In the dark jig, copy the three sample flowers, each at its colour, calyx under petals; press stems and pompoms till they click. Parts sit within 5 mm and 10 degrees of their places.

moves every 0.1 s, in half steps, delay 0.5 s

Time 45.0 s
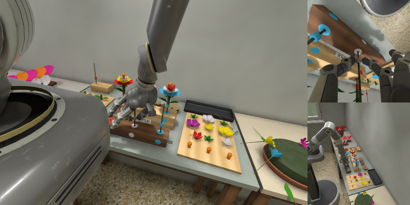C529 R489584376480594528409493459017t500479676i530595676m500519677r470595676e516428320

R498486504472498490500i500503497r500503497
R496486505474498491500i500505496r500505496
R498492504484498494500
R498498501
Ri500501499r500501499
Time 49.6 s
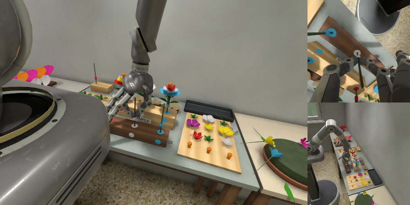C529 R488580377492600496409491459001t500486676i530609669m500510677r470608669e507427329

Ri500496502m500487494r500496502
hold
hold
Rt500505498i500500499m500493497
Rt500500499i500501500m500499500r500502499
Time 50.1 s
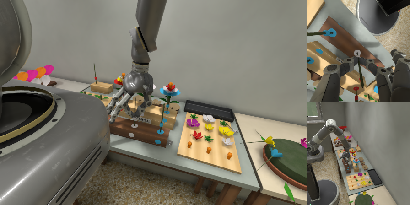C529 R488579377492600496409491459000t500487676i530598675m500510678r470599674e507426329

Rt500498500m500502500
Rt500497500i500501500m500503500
Rt500497500m500504500r500501500
R500500500t500492500i500508496m500508500r500508496
Rt500494500i500517490r500517490
Rt500495500i500516490r500519489
Ri500515490r500518488
Ri500513490m500501500r500512491
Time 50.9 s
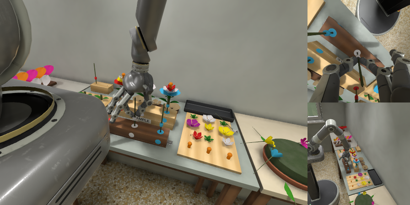C529 R488579377492600497409491459004t500485676i530597676m500512678r470597675e507426329

R500490500i500510492r500507494
R500468500
R500446500i500503497r500502498
R497428502503498501500i500502498
R494420509504496502500r500503497
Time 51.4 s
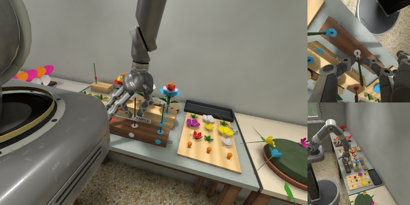C529 R488579377492600496409491459019t500478676i530614666m500520678r470617664e507426329

R486418519504496502500
R475424534504496502500
R463434549504496502500
R453450563505496504500
R446466573505496504500
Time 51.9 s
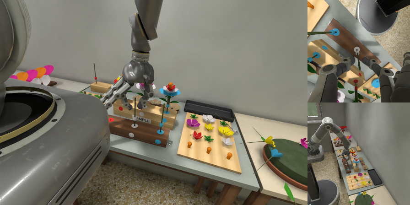C529 R488568377492600498410492458020t500477676i530624658m500520678r470622659e504420321

R442478578505496504500
R440486582507494503500
R440488582508494504500r500504496
R438488580508494504500
R438488580508494504500
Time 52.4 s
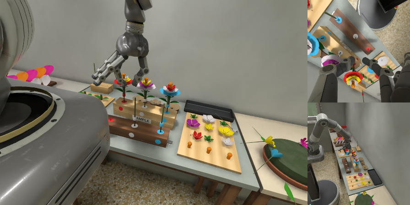C529 R480548388490600502412492454020t500477676i530624657m500520678r470622659e497413314

R438488580508494504500
R440490582508494504500
R441490581509496503500
R440488582509496503500
R438486580508494504500
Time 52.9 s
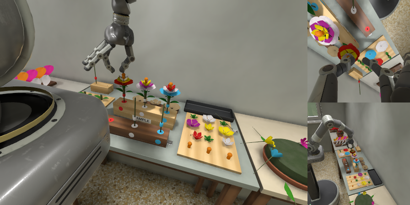C529 R463544411487599506414492449020t500477676i530624657m500520678r470622659e496419328

R440488579508494504500
R441490581508494504500
R440488582508494504500
R438488580508496504500
R438490580507496503500
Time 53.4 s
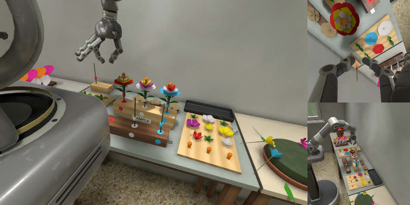C529 R446541434483598512417493444020t500477676i530624657m500520678r470622659e491428344

R440490582507494503500
R440502579508496504500
R443520577508496504500
R453544563507496503500
R469568543507496503500
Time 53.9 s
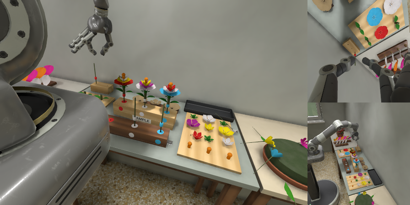C529 R428537457478596516421492439020t500477676i530624657m500520678r470622659e482441359

R485568525507498503500
R497552509
R501532502
R502516499
R502504499
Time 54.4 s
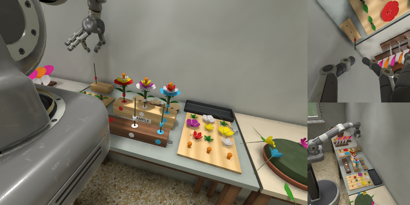C529 R413541478475595519424493435020t500477676i530624657m500520678r470622659e465460373

R500500500
hold
R500500500
hold
hold
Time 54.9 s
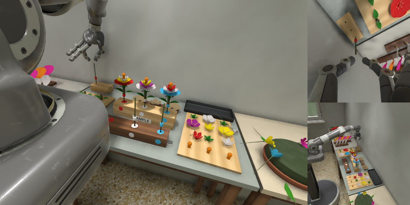C529 R410554481474594521425494435020t500477676i530624657m500520678r470622659e464468376

R505518504501502502500t500496500m500504500
R508540509500506500500
R507556507500508500500
R501560502500510500500
R500560500500508500500
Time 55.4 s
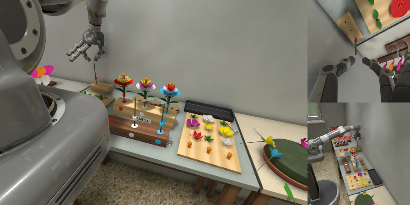C529 R410554481473594522425494435020t500477676i530624657m500520678r470622659e464468376

R500560500500506500500
R500562500e504536507
R502560499
R503550501
R500538500
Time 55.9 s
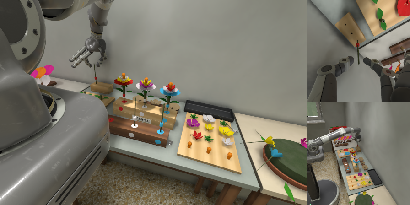C529 R412565482475594523421494439027t500474676i530624657m500524678r470622659e464473377

R499522498
R502510499
hold
hold
hold
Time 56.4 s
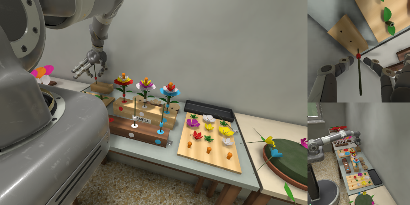C529 R412581482475594523419493441027t500474676i530624657m500524678r470622659e463483379

R500496500t500504500m500495500r500502498
Rt500505500
Rt500505500m500495500
R502500499t500505500m500494500r500503497
Rt500505500m500495500
Rt500505500m500494500
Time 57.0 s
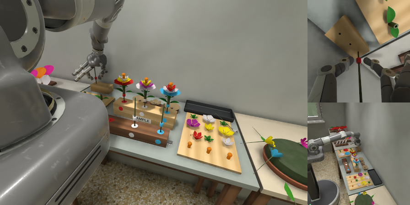C529 R412585482475594524419494441027t500474676i530624657m500524678r470622659e463485380

Rt500502500m500499500
Rt500502499i500499501m500495498
R500500500t500505498i500495505m500490496r500501499
Rt500507497i500493506m500487495r500496503
Ri500493506m500488495r500493506
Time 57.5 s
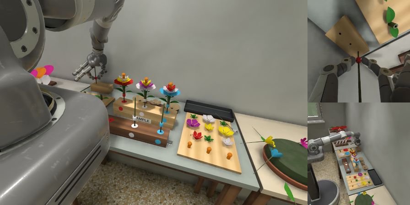C529 R412584482475594524419494441013t500480676i530624657m500517678r470621661e463484380

R500496500t500508497i500492506m500488495r500493505
R500478500i500492506r500495503
R500458500i500492506r500496503
R502448499i500492505r500493504
R502444496i500492505
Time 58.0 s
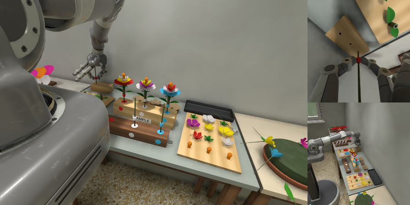C529 R412584482475594524419494441010t500481676i530621660m500515678r470618663e463485380

R505446482r500497502
R509450463500498500500i500494503r500496502
R517470440
R523490419i500496502r500498501
R527500404498498501500i500496502r500497501
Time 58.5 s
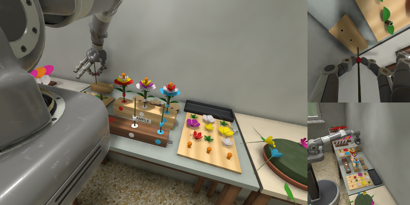C529 R412576482475594524419494441010t500482676i530609669m500515678r470608670e464479379

R530498398
R530498395
R529500396497498499500i500497501r500496501
R529502396497496499500
R529500396
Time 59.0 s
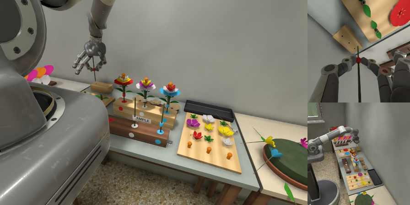C529 R416567469475594524420494441010t500482676i530600674m500515678r470601674e474461372

R529500396500496500500
R529500396
R534500397497498499500
R541500400497498499500
R550500406
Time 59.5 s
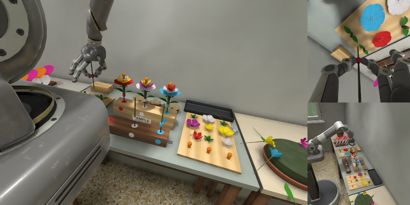C529 R424566440475594524421494439010t500482676i530595676m500515678r470596676e485441359

R559500412498498501500
R569500420498496501500
R579500427
R582502435
R577506443497498499500
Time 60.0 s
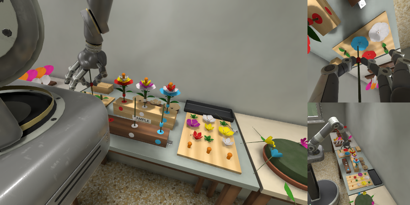C529 R433566411474594524422495438010t500482676i530595676m500515678r470595676e490426343

R555516460
R527530479
R508528494
R500514500
R502504499
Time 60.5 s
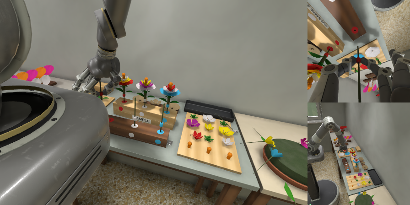C529 R453566389474594523423494436010t500482676i530595676m500515678r470595676e503421325

hold
hold
R503508501
R506516501
R503520501
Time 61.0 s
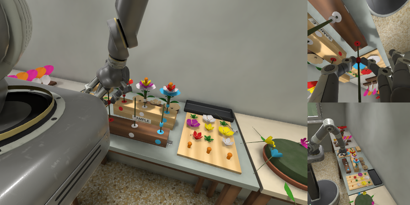C529 R461571383473594522424493436010t500482676i530595676m500515678r470595676e508423323

R500518500
R500524500
R500532500
R498534501
R497530499
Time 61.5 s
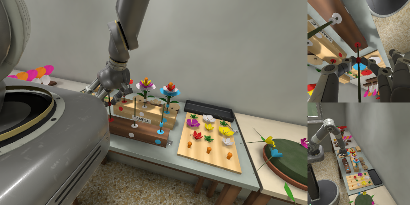C529 R462573383474594522424494436010t500482676i530595676m500515678r470595676e508424325

R499520498
hold
R502502499
hold
hold
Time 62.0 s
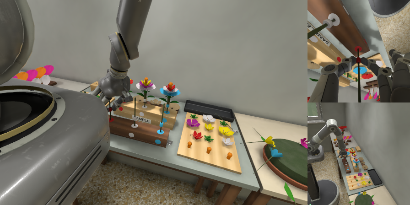C529 R461581384473594522424493436010t500482676i530595676m500515678r470595676e505427333

hold
Rt500504499m500494498
Rt500501500m500499500
Rt500498500m500501500
Rt500497500m500503500
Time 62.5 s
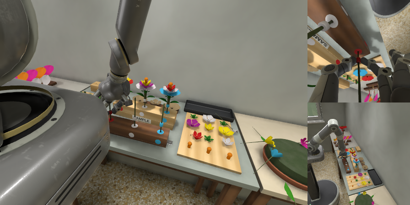C529 R461584383474594522424494436010t500482676i530595676m500515678r470595676e503428336

Rt500496500m500503500
Ri500502499m500504500r500502499
Rt500499500i500512494r500512494
Ri500519489r500520489
R498496501495500496500i500519488r500517490
R498490504485498488500i500516489r500514490
R496486505479498483500i500512491r500511491
R496486505475498481500r500509493
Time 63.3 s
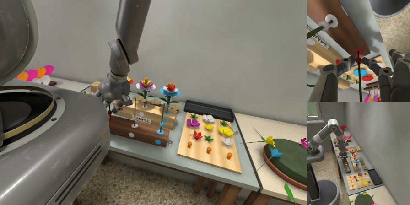C529 R461584383474594522424494436018t500478676i530595676m500519679r470595675e502428336

R496486505475498481500i500504497
R498486504476498482500i500502498r500503498
R498490504482498488500
R498494501491500494500i500501498
R500498500i500504496
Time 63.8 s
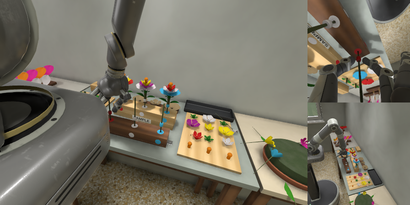C529 R461582384481597513424493436020t500477676i530620661m500521679r470619662e500427337

R500500500499500498500
Ri500505496
Ri500505496
Ri500503497
hold
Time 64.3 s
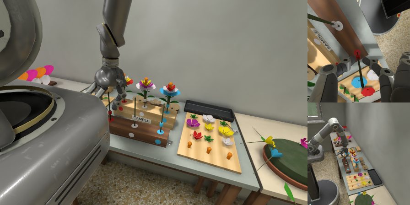C529 R461579384493600495424491436020t500477676i530621660m500521679r470625657e495428342

hold
Ri500503497
hold
hold
Rt500506500i500502498m500494500
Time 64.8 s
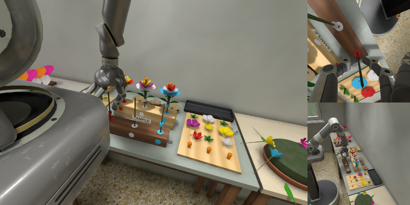C529 R461579384494600494424492436020t500477676i530624657m500521679r470625657e494428342

hold
Rt500506500m500494500
Rt500506500i500503497m500494500
Rt500506500m500494500
Rt500506500m500494500
Rt500501499m500498499
Rt500504498i500503497m500493496r500498501
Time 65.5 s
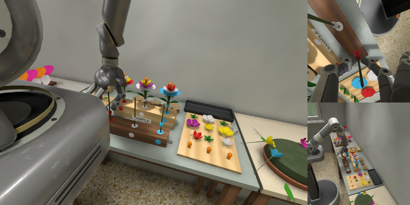C529 R461579384494600494424492436011t500482676i530621660m500516679r470625657e494428342

R500502500t500507497i500499501m500487494r500495505
Rt500510496i500495504m500484493r500493506
R500504500i500493506r500492506
R500512500i500492506r500492506
R500518500i500493505r500492506
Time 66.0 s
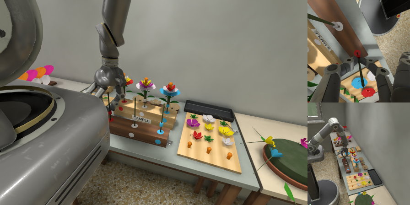C529 R461579384494600494424492436002t500486676i530621660m500512679r470625657e494428342

R500522500i500495503r500492505
R500528500r500492505
R499534498i500501499r500492505
R499538498t500507497m500487496r500492505
Rt500503499i500507495m500492499r500494503
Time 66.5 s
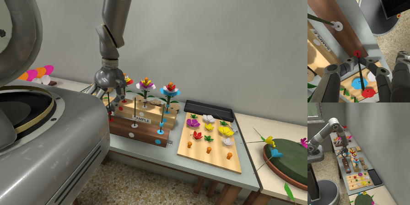C529 R461580384494600494424492436000t500488676i530611668m500510678r470614665e494429343

Ri500510493r500500499
Ri500511492r500505497
Ri500511492r500508496
R499528498
R499516498i500509494r500504498
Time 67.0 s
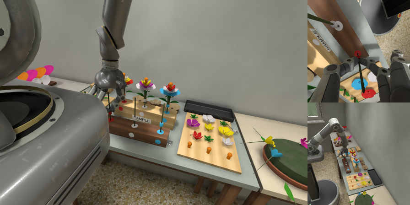C529 R461581384494600495424492436000t500488674i530603673m500511676r470602673e494429344

R499506498
R499496498
R500492500t500505499r500502498
R500494500t500506498m500491497
Rt500507498i500501499m500490496r500499500
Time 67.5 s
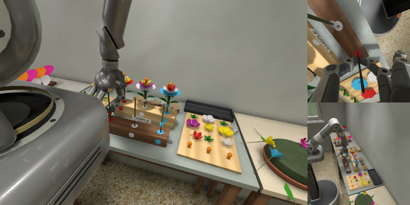C529 R461581384494600495424492436000t500488674i530609670m500511676r470608670e494429344

Rt500508497i500499500m500489495r500495503
Rt500509497i500499501m500488495r500493504
Rt500509496i500499500m500487494r500493504
Rt500510496i500501499m500485493r500493504
R500496500i500500499r500493504
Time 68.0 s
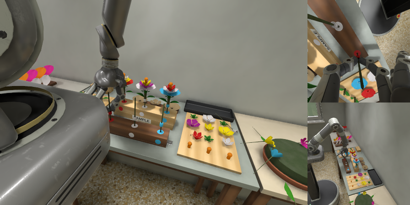C529 R461580384494600494424492436000t500486676i530614666m500510678r470611668e494428342

Ri500501499r500494503
R500496500
Rr500497501
hold
Rt500508497i500504498m500489495
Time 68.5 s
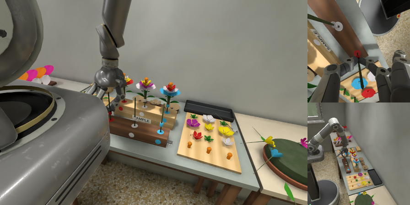C529 R461580384494600494424492436000t500487676i530607671m500510678r470601673e494428343

Rt500503499i500502499m500496498r500501500
Rt500499500i500501500m500501500
Rt500498500m500502500
Rt500497500i500499501m500503500
Rt500496500m500504500
Rt500491500i500510493m500509500r500514492
Rt500493500i500515489r500517490
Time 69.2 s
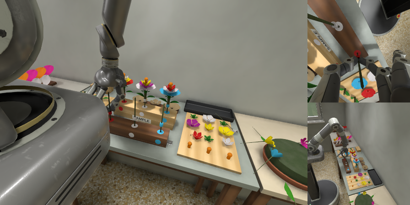C529 R461580384494600494424492436001t500486676i530605672m500510678r470596676e494428342

Ri500515489r500516490
Ri500512491r500515489
Ri500507494r500512491
Ri500504496r500509493
R500496500
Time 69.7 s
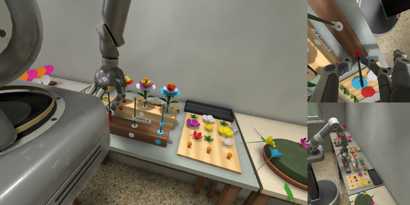C529 R461579384494600494424492436014t500480676i530608670m500517678r470603672e494428342

R500480500i500505496
R498460501
R493440507500498500500i500504496
R485430517i500501499
R469440536500498500500
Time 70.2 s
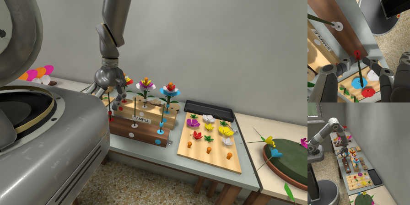C529 R461579384494600494424492436021t500477676i530621660m500521679r470624658e494428342

R452460554500496500500
R441486569
R437508574500496500500
R437520574500496500500
R436522573500496500500
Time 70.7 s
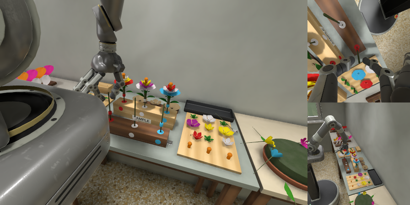C529 R458565387494600495424492435021t500477676i530625657m500521679r470624658e493422335

R436522573502496499500
R437522574503496501500
R437522574503496501500e465558555
R437522574502496499500
R437522574503496501500
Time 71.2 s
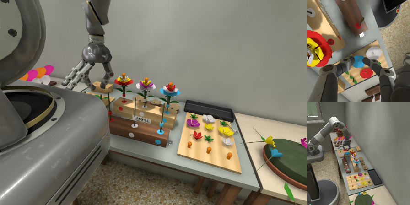C529 R441564406494600494427492432021t500477676i530625657m500521679r470624658e487429347

R436522573503496501500
R436522573503496501500
R438524573503496501500
R443528565502496499500
R452532554
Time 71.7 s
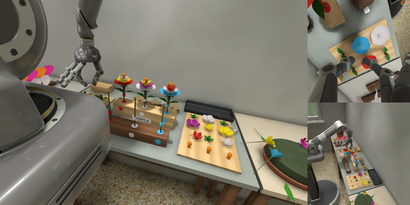C529 R423571427495600493430492429021t500477676i530625657m500521678r470624658e475445364

R472534533503498501500
R490532514
R499520503
R500508500503500501500
hold
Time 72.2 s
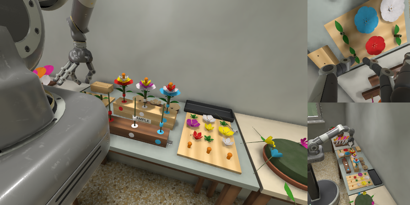C529 R406578446496600493432492427021t500477676i530625657m500521678r470624658e459464375

hold
hold
hold
R500500500
hold
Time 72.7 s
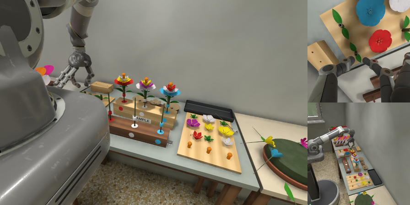C529 R404584450496600494433493426021t500477676i530625657m500521678r470624658e453472377

hold
R502516503
R506530506500502500500
R506540506
R503538505
R501534502
R500526500
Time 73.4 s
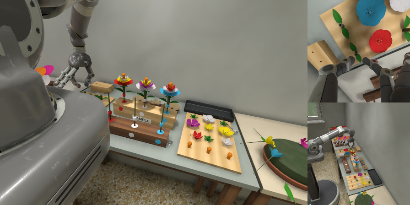C529 R404584450495600495433493426021t500477676i530625657m500521678r470624658e454472377

R502516499
R500506500
hold
R500500500
hold
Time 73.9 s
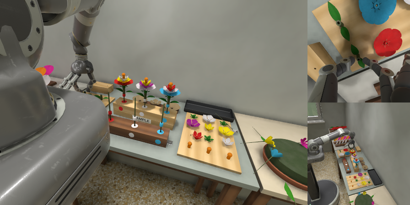C529 R405594451495600494432493427021t500477676i530625657m500521678r470624658e452479379

hold
Rt500506500m500494500
R500498500
Rt500506500m500494500
Rt500506499m500494499
Rt500506500m500494500
Rt500502499m500497499
Rt500503498i500495504m500494497r500497502
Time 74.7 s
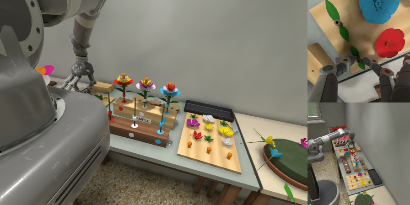C529 R405596451495600495432493427020t500477676i530625657m500520679r470624658e452481379

Ri500493506r500495504
Ri500493506r500493506
Rt500503499i500492506m500495498r500492506
hold
hold
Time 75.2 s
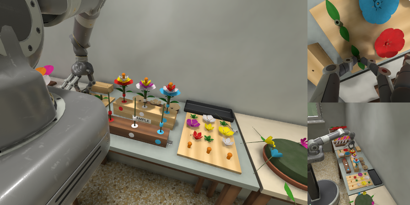C529 R405596451495600495432493427008t500484677i530625657m500515679r470624658e452481379

Ri500496502r500497502
hold
hold
hold
R500488500
